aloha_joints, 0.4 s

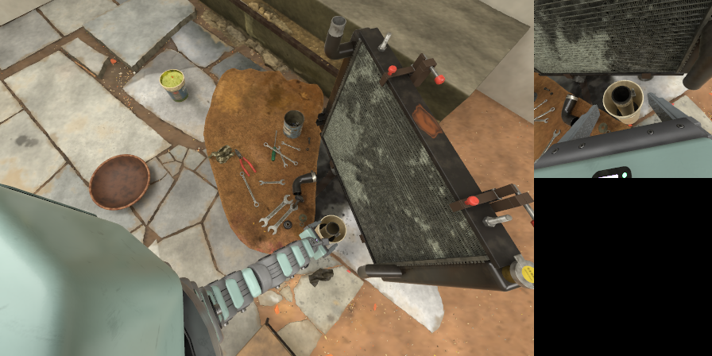R joints -19 -4 -1 19 5 -7 -10, 500 161 278, 65 27 -71, 39 -92 0, 103. Torso joints 20. Base. Camera 229 55 1322, 6 36 -93, 99 -16 0
[-0.323, -0.070, -0.021, 0.333, 0.082, -0.116, -0.171, 0.93, 0.020, 0.000, 0.000, 0.000]

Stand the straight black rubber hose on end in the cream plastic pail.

[-0.325, -0.116, -0.020, 0.393, 0.081, -0.148, -0.169, 1.00, 0.020, 0.000, 0.000, 0.000]
